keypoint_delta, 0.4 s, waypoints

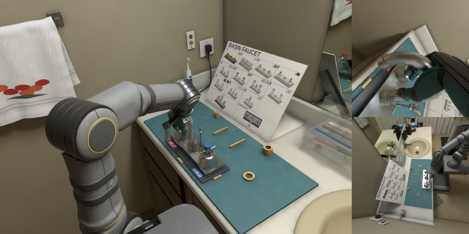R -39 492 684, 18 98 10, -47 0 88, 27, tips 13 20 105, 20 59 105, 5 59 105. Base. Camera 630, -6 54 84, 99 11 0

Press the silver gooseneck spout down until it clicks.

R504517502502500495498500503t500500500i500501500m500500500 B500500500
